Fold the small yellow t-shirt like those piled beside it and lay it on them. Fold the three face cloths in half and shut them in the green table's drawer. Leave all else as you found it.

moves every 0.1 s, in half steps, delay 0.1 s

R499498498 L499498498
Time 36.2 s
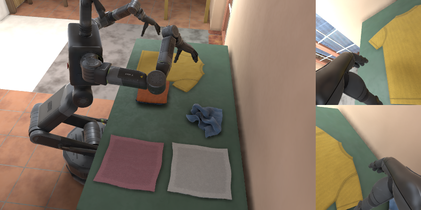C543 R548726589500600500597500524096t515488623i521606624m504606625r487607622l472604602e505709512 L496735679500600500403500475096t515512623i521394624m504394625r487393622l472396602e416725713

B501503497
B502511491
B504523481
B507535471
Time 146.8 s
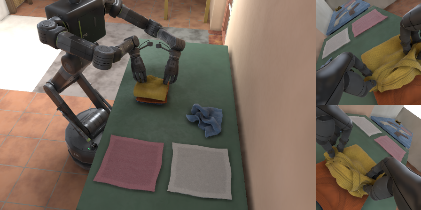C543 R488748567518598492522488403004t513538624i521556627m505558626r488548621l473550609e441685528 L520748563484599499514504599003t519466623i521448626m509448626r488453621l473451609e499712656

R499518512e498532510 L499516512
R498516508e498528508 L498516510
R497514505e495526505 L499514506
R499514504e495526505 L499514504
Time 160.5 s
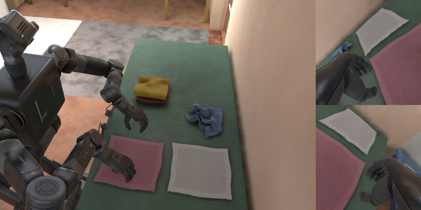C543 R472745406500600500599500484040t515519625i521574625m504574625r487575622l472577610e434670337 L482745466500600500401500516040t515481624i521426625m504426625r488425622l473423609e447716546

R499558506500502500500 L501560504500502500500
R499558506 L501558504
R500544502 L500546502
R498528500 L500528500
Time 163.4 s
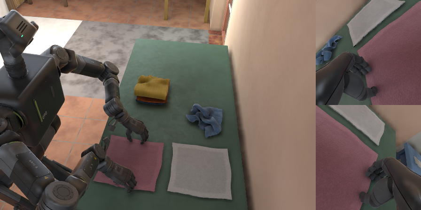C543 R472765407500600500599500483040t515519624i521574625m504574625r487575622l472577610e436682341 L482765467500600500401500517040t515480625i520426625m504426625r488425622l473423609e440722548

Rm500496500 Li500505500r500505500
Ri500496500m500496500r500494500l500496500 Lt500494500i500507500m500506500r500506500l500505500
R498506500t500503500i500495500m500496500r500494500l500495500 L500504502t500494500m500505500r500506500l500505500
Rm500496500r500494500 Lt500494500i500506500m500505500r500506500l500505500
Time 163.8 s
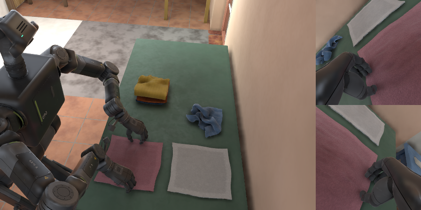C543 R472765407501600500599499483033t515522624i521570625m504569625r487567622l472571610e436683341 L482765467500600500401500517028t515475625i521432626m504432626r488433622l473431609e440722548

Rt500503500i500495500m500496500r500494500l500495500 Lt500493500i500507500m500505500r500506500l500505500
Rt500504500i500495500m500496500r500494500l501494500 Lt500493500i500507500m500505500r500506500l500505500
R498504500i500495500m500496500r500494500l501494500 Lt500492499i500507499m500505500r500506500l500504500
Rt500504500i500495500m500496500r500494500l500494500 Lt500492499i500508499m500505500r500506500l500504500
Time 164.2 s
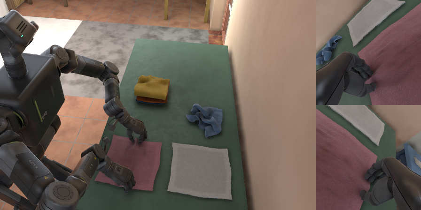C543 R472765407501600500599499483027t515523624i521566625m504565625r487560622l472565610e436683341 L482765467500600500401500517017t515470625i521438626m504438625r488439622l472436609e440722549

Rt500504500i500495500m500496500r500494500l500494500 Lt500492499i500507499m500505500r500506500l500504500
R498506500t500504501i500495500m500496501r500494500l500494500 Lm500505500r500506500l500504500
Rt500505501i500494500m500496501r500494499l500494500 L498506501t500495500i500505500m500505500r500506500l500505500
Rt500506500i500494500m500495500r500494499l500494500 Lt500494500i500505500m500505500r500506500l500505500
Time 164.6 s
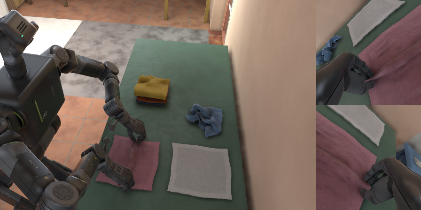C543 R472765407501600500599499483019t515526625i521561626m504560625r487553622l472558610e436683341 L482765467500600500401500517005t515464625i521444626m504443625r488447622l472441609e440722549

R496506499t500508500i500494500m500494500r500495500l500494499 Lt500493500i500506500m500505500r500506499l500505500
Rt500509499i500493500m500495500l500494499 Lt500496499i500503499m500506500l500505500
R498504500t500508499i500493499m500495500 Lm500506499l500505500
Rt500508499i500492498m500495500 L498506501t500495498i500503499l500504500
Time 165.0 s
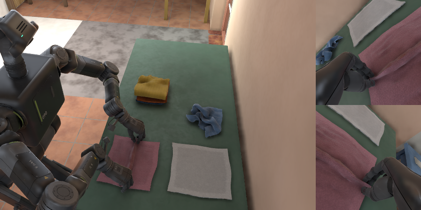C543 R472765407500600500599500483005t515534625i521553626m504554626r487547622l472550609e436682341 L482765467501600500401501517002t515464626i521446626m504448627r488453621l472448609e440722549

R498506500t500508499m500494499 Lt502476491i499513495m500506496
Rt500503499m500494499 Lt505460481i498522491m501510494
Rt501513496i499493498m500496498 Lt507450469i497528485m501513491
R499504498t503531487i498484493m501492495 Lm501513492
